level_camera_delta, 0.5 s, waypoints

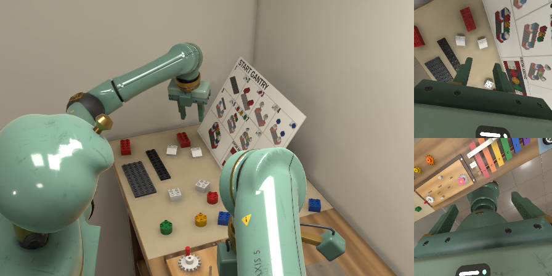R 62 503 366, 0 100 0, 10 0 -99, 110. L -37 650 1130, 7 97 24, 97 -1 -25, 44. Base. Camera 821, 1 54 84, 100 -1 0

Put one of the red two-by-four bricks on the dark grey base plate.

R500500500 L472600614514443500500 B500500500
